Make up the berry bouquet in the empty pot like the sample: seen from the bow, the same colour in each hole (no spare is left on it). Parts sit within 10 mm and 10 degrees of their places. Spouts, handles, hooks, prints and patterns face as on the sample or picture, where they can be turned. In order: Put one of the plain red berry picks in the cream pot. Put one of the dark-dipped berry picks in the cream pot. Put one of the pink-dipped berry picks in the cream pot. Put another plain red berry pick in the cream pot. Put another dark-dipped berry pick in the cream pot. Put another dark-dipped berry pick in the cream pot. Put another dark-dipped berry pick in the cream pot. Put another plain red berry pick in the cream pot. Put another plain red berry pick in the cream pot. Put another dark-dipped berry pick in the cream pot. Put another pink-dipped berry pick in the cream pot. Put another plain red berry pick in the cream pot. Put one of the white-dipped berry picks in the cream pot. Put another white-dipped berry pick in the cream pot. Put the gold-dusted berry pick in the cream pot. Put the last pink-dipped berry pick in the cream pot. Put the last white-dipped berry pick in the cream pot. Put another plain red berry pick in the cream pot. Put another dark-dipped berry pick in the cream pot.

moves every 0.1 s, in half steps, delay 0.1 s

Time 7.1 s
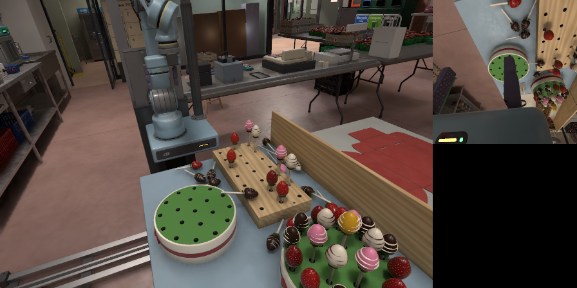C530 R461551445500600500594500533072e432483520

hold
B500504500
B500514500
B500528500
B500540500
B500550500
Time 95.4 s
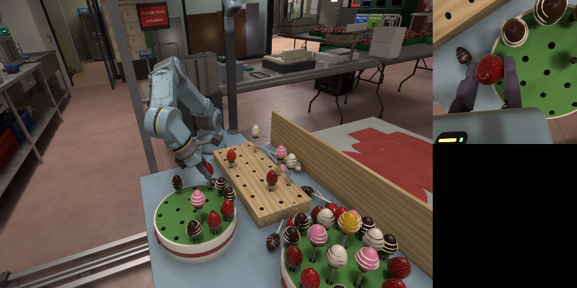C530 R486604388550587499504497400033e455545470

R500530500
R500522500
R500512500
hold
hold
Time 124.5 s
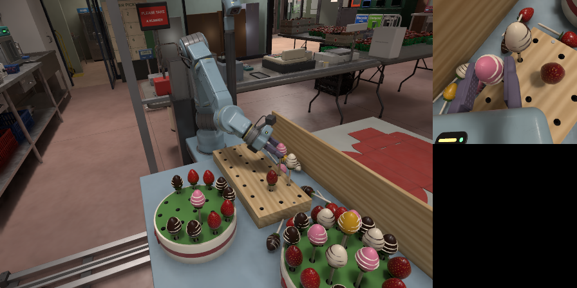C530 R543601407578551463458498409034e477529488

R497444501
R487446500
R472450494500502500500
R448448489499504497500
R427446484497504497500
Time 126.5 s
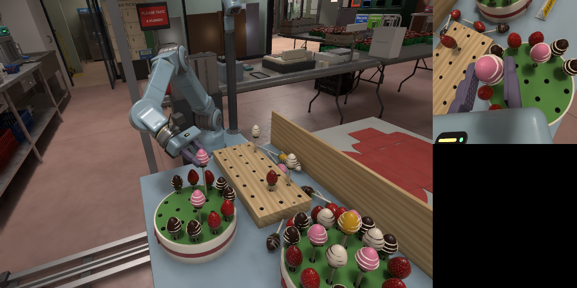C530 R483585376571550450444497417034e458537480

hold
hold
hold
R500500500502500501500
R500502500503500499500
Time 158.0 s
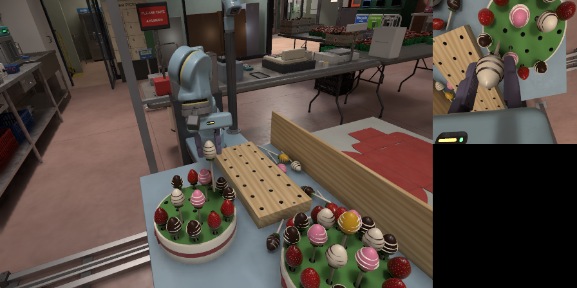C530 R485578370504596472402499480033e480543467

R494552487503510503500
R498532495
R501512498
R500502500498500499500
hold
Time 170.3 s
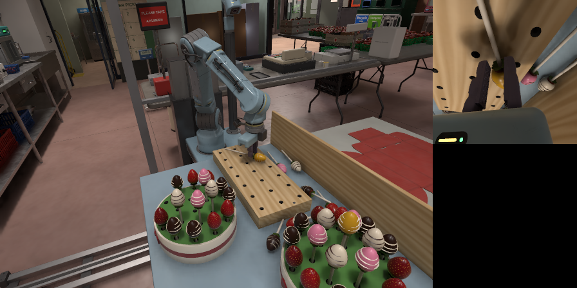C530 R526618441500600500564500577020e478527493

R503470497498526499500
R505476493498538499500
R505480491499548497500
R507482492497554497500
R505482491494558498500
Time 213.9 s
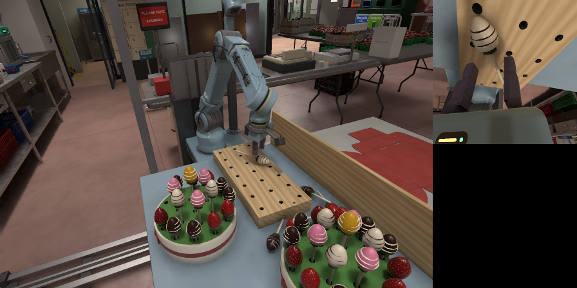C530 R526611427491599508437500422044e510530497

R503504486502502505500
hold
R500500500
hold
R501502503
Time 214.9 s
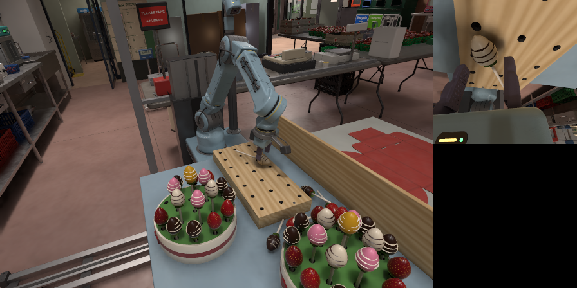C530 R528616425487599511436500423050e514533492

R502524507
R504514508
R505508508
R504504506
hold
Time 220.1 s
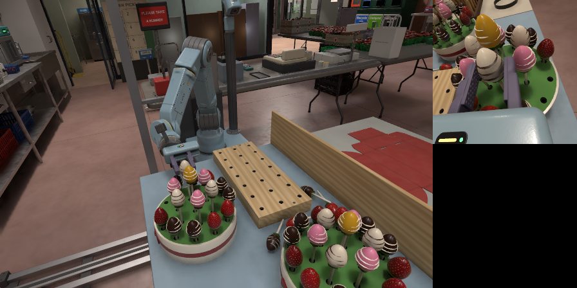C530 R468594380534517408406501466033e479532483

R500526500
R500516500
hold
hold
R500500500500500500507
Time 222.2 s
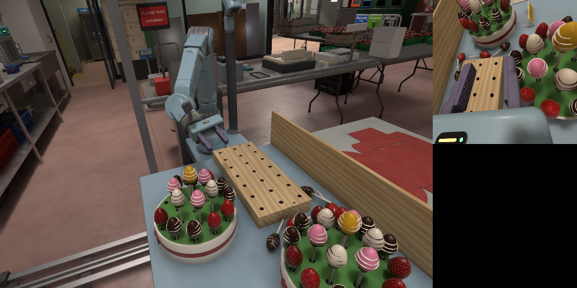C530 R494581389550534420414514452040e483524500

R618516492534484500500
R616528487534484506500
R609536487533484510500
R606544484533484514500
R600548484531484520500
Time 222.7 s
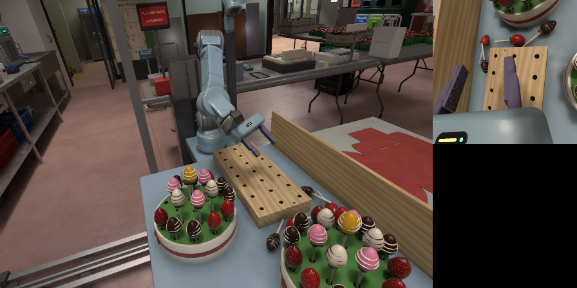C530 R525588386558558443421526445052e492527494

R592552481529486526500
R588556481528486527500
R582560479528486529500
R579562478524488532500
R572562478521490531500
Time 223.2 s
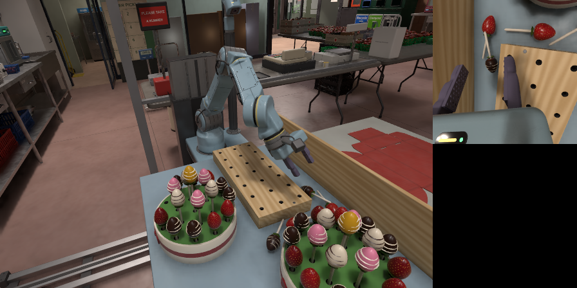C530 R550603381546584470422522441052e511541477

R563562479519494530500
R554562480517496530500
R549558482514498525500
R537548486509500516500
R525538490503502510500
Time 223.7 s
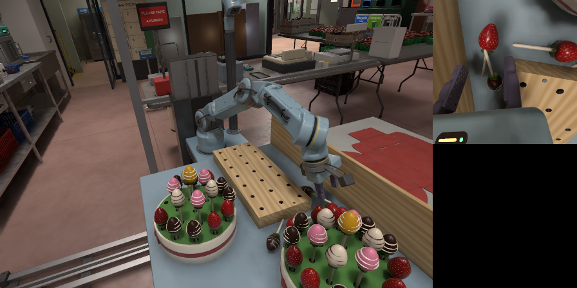C530 R566620375523596487420511441052e528566461

R512518496
R503506499500500500500
hold
hold
R503512499
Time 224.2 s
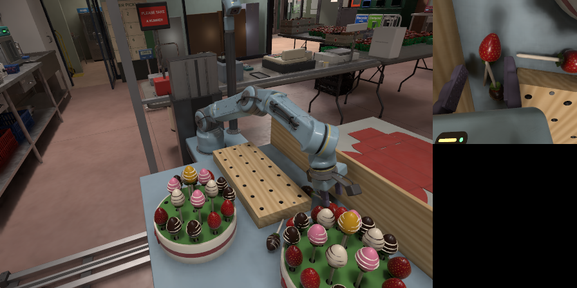C530 R568624374520597487420509441052e530573458

R503524497500502500500
R506538496
R508542496500502500500
R509536499500502500500
R508522501
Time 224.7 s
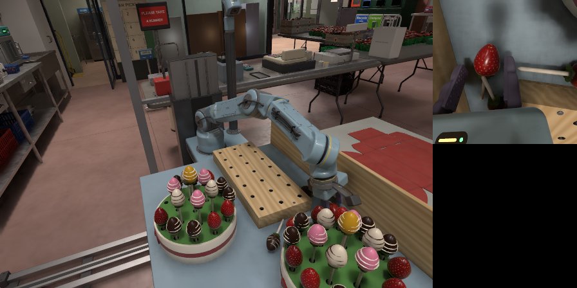C530 R570633374520597487419509443052e532576458

R508512503
R509508505
hold
hold
R500500500
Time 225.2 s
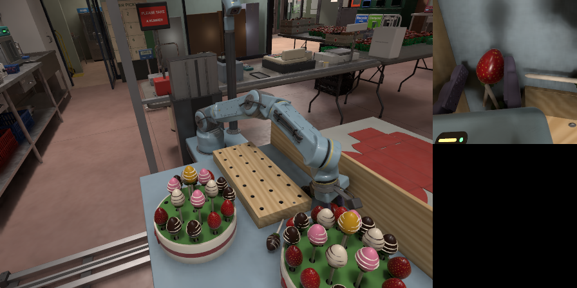C530 R571635375520597487418509443052e533577458

hold
R502500501500500500482
hold
R500500500
hold
hold
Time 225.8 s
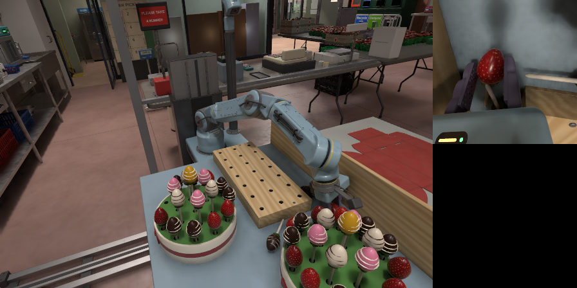C530 R571635375520597487418509443036e533577458

hold
R501500498499498497500
R503500499498496493500
R503498497497496490500
R506498496496496488500
R506498496496496488500
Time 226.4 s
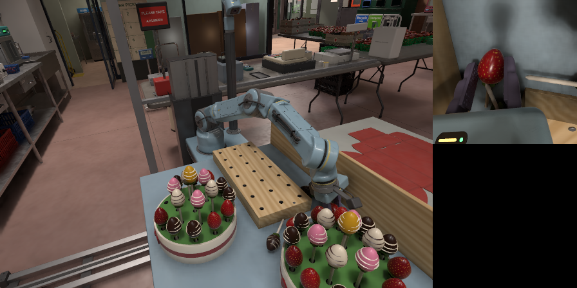C530 R572635374525596486420512441035e532575458

R506496496496496488500
R506498496496494488500
R508498495496494488500
R509496493497494490500
R512490492499496491500
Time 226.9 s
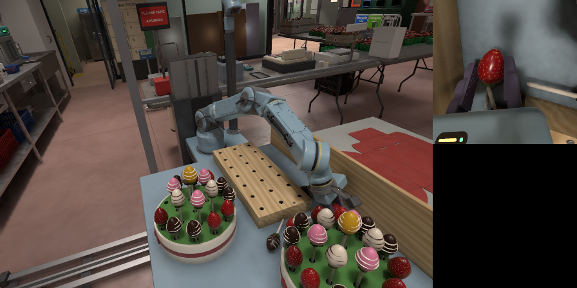C530 R574634373536592484425519437035e529573458

R512480492
R508468495
R503462499
R500458500
R502460501
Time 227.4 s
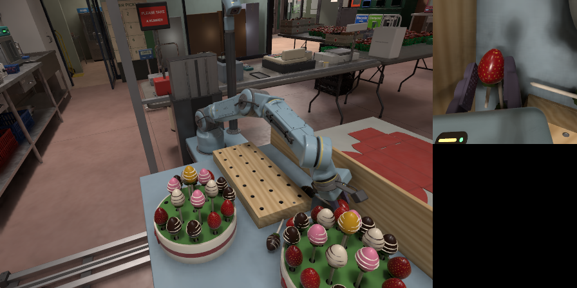C530 R576628371540590484427521435035e528574457

R500466500
R500480500
hold
hold
hold
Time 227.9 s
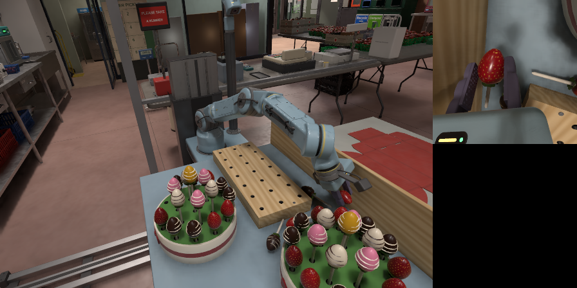C530 R576621371540590484427521435035e527573457

R494484500499496497500
R485464501498492495500
R470442502492488488500
R460430500485484484500
R448418502476482478500
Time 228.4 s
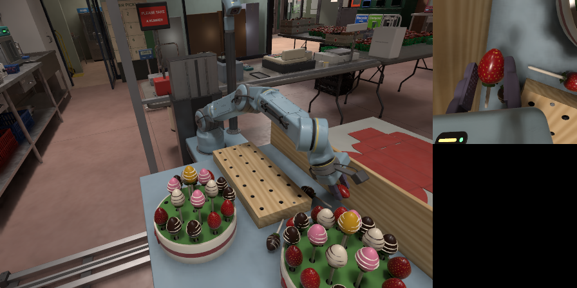C530 R573614371545588484432522431035e523568458

R442416502469482474500
R435418504465484474500
R429422502462486475500
R424426504462486475500
R422430503462486477500
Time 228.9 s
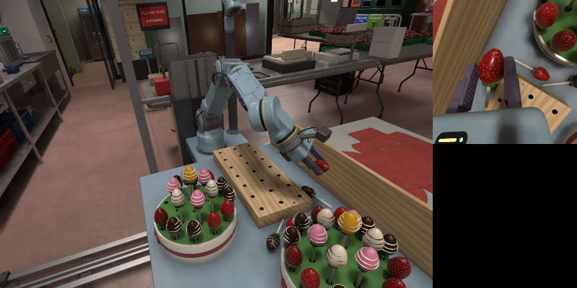C530 R556591372566568469448513416035e505547468

R418434504463486478500
R412436506463486478500
R407442504465486481500
R407446504466486483500
R400450506468486484500
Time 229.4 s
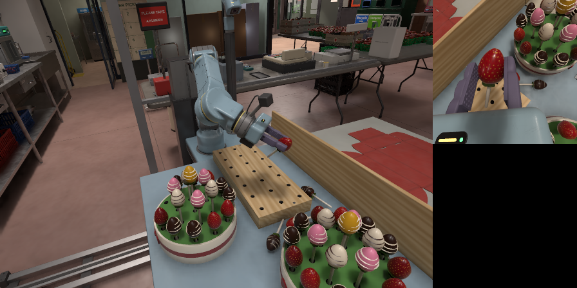C530 R533573373582540460460491409035e484537474

R398454505472486483500
R397462502476486485500
R395468502479486488500
R390474502483488489500
R391482500487488489500
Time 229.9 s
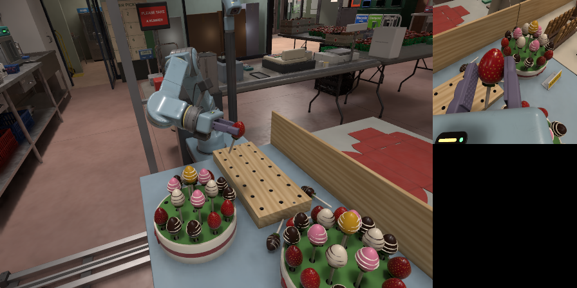C530 R504561375592517464469473409035e466539474

R393492497491486490500
R391502494495488492500
R395516491497490490500
R396532487500492489500
R410552479500494489500
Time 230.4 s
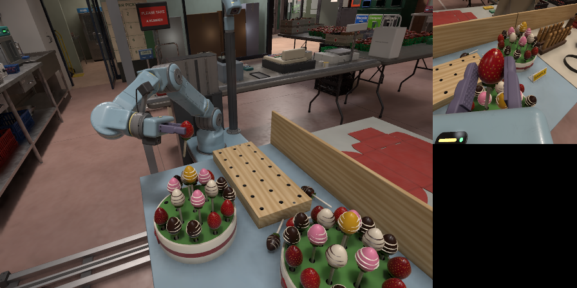C530 R473560374596506473476468408035e449551466

R424566476497498490500
R439582473490504488500
R458586476482506485500
R472582477480508486500
R482576479481508489500
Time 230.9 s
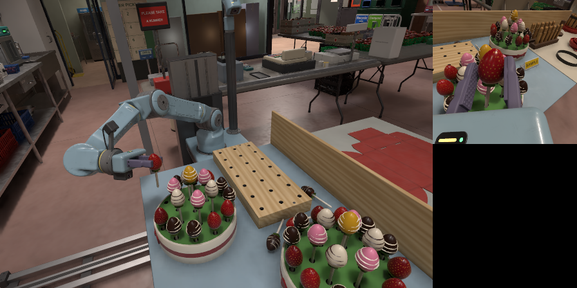C530 R454579368596493473472464411035e435571457

R494556487487506495500
R496540492492504497500
R499516497
R500506500
R502500501
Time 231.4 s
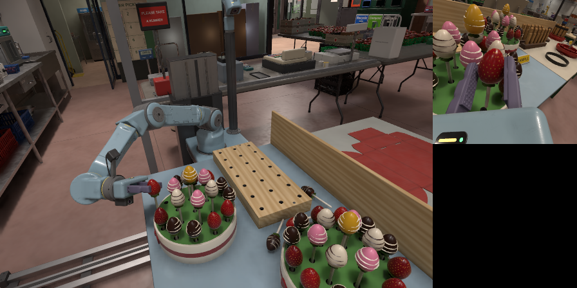C530 R451593365594484470466456417035e431580454

hold
hold
R498504499503500497500
R498510499506500496500
R498516499
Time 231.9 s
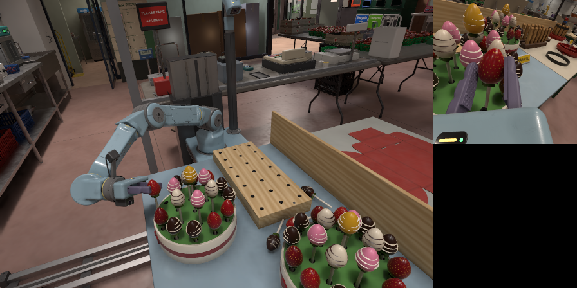C530 R451593365594483470465458416035e431580454

R499518502501500498500
R500524500
R500528500
R500534500
R498536499
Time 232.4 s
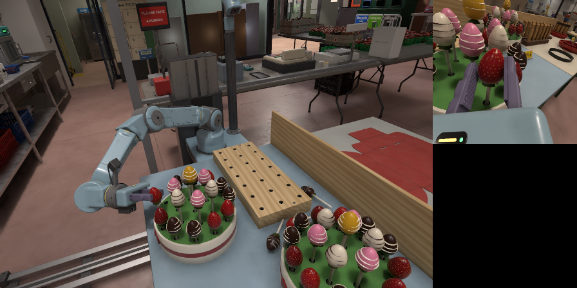C530 R451600365594482470465459416035e430583454

R501534498
R500522500
R500512500
hold
hold
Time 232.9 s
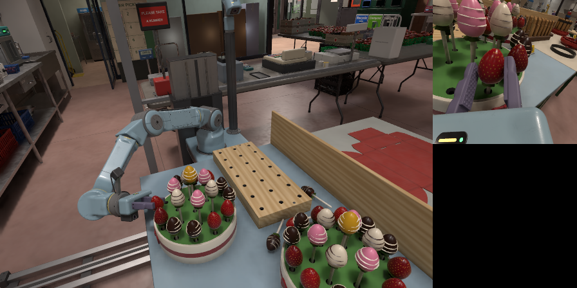C530 R451606365594482470465459416035e429587453

hold
R500498500500500500513
hold
R500500500
hold
hold
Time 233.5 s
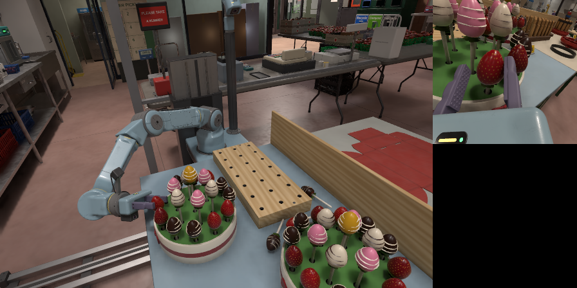C530 R451606365594482470465459416048e429587453

hold
hold
hold
R489490502
R478480507
R480472514
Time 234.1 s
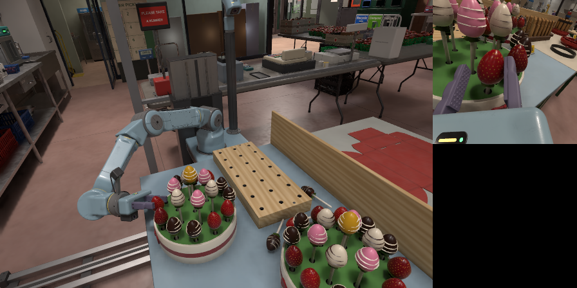C530 R450606365594482470465459416048e429587453

R489466519499498504500
R506454525493490512500
R525442531487482523500
R544438531480480531500
R555438531477480534500
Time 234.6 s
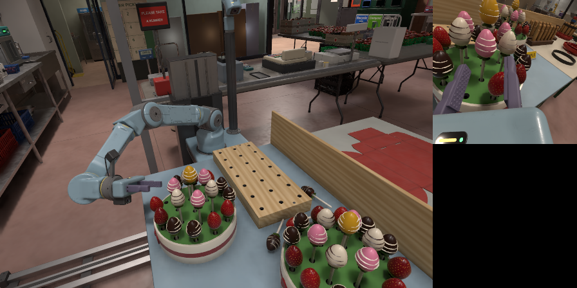C530 R450594371597490477475452416048e429579456

R565442532474482535500
R573448533473486533500
R580454532473488533500
R583462529475488533460
R590470527477490532460
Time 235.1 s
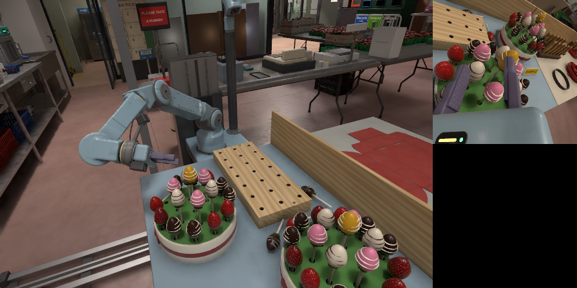C530 R468579379598518491507430429048e440560462

R593478526479490533460
R594486524479488533461
R598492523482486532500
R596500523484486531500
R599508522484484532500
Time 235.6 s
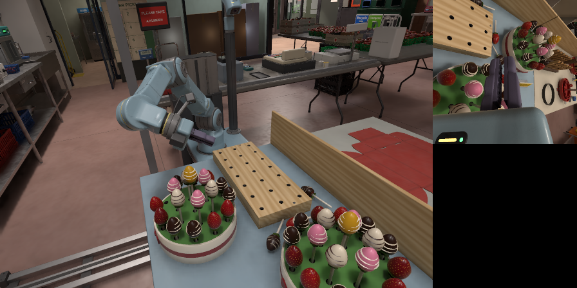C530 R494573386589546496537424446000e457544470

R599514520484482531500
R594520518487480529500
R596528518489476530500
R592532517489476530500
R588538516489474530500
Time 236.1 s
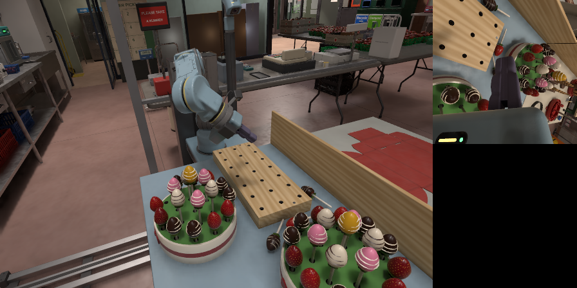C530 R521578391572570503567433467000e474540471

R588542516491472529500
R582548513491470529500
R580552515490468528500
R576556513490466528500
R571560511490466528500
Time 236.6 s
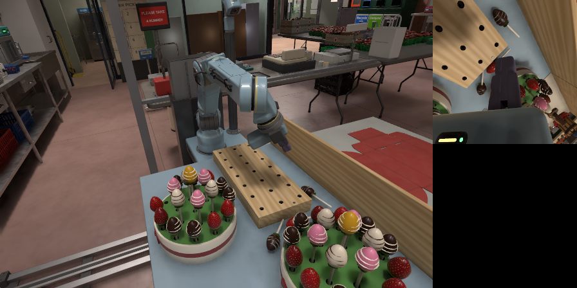C530 R545591395547587512588453495000e492545466

R567564510488464527500
R563566508486462527500
R553568507484462526500
R547568505482462525500
R539564504481466523500
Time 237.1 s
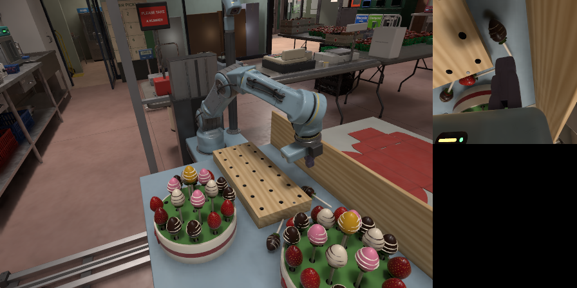C530 R563608398518598512593479531000e511555462

R526556499482474519500
R517544495486482514500
R511534493491490507500
R504518495
R500504500499498502500
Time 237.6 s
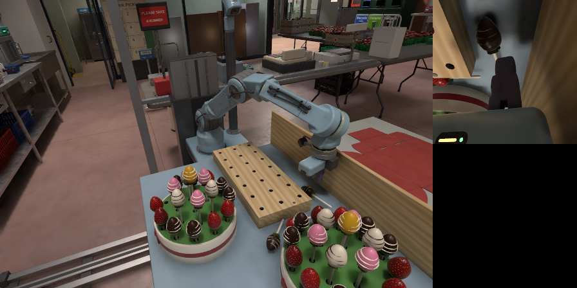C530 R570623398500600500584499553000e521560462

hold
hold
R500500500500500500516
hold
hold
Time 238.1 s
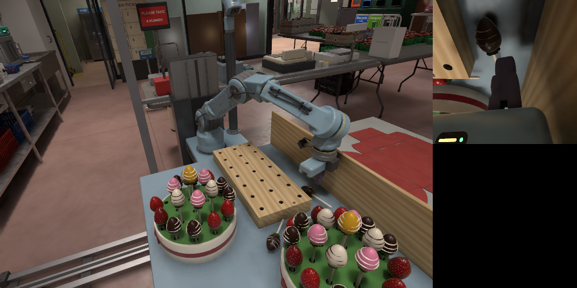C530 R570623398499600500584500554000e521560462

hold
R499502497
R499510487
R498522478
R498534476
